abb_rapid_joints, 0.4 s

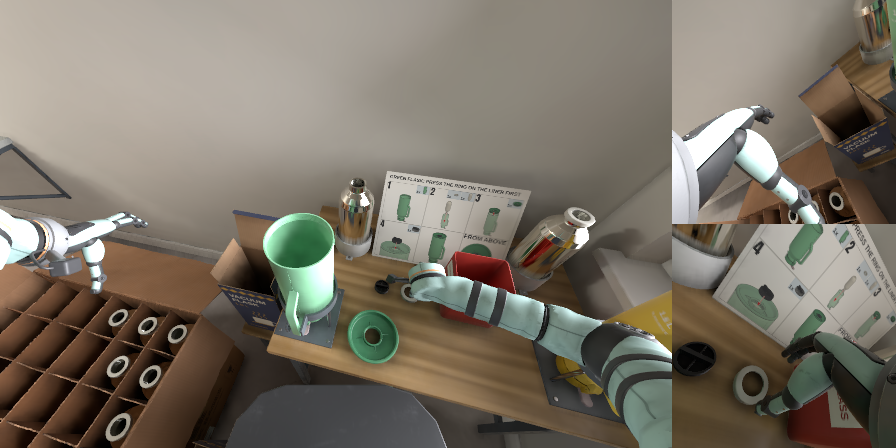R joints 34 45 -61 100 38 -92 123, 450 -236 78, 0 0 -100, 87 -49 0, 68, tips 13 -1 105, 18 79 105, 3 80 105. L joints -27 89 29 132 87 -69 60, 358 393 354, 0 0 -100, -100 0 0, 81, tips 13 31 89, 18 -110 90, 3 -111 91. Torso joints 309. Base. Head 0 45. Camera 105 1 736, 66 0 -75, 0 -100 0
T_ROB_R: MoveAbsJ [33.5,45.3,-61.3,99.9,38.1,-92.2,123.2], vmax, fine, tool0;
T_ROB_R: g_MoveTo 67.9;
T_ROB_R: Set_thumb [12.7,-0.9,104.6];
T_ROB_R: Set_index [17.6,79.4,105.1];
T_ROB_R: Set_middle [3.4,79.8,105.1];
T_ROB_L: MoveAbsJ [-26.8,89.0,28.7,132.2,86.7,-69.4,60.0], vmax, fine, tool0;
T_ROB_L: g_MoveTo 80.6;
T_ROB_L: Set_thumb [12.8,31.2,89.1];
T_ROB_L: Set_index [17.9,-109.9,89.6];
T_ROB_L: Set_middle [3.3,-110.8,90.7];
Set_torso [308.8];
Set_base [0.0,0.0,0.0];
Set_head [0.1,45.0];

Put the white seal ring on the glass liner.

T_ROB_R: MoveAbsJ [33.0,44.0,-62.1,97.1,35.5,-89.3,122.8], vmax, fine, tool0;
T_ROB_R: g_MoveTo 67.7;
T_ROB_R: Set_thumb [12.7,-0.4,104.6];
T_ROB_R: Set_index [17.6,79.6,105.0];
T_ROB_R: Set_middle [3.4,79.5,105.1];
T_ROB_L: Set_thumb [12.7,31.0,89.4];
T_ROB_L: Set_index [17.8,-110.0,89.5];
T_ROB_L: Set_middle [3.4,-110.8,90.7];
Set_base [0.2,0.2,0.0];
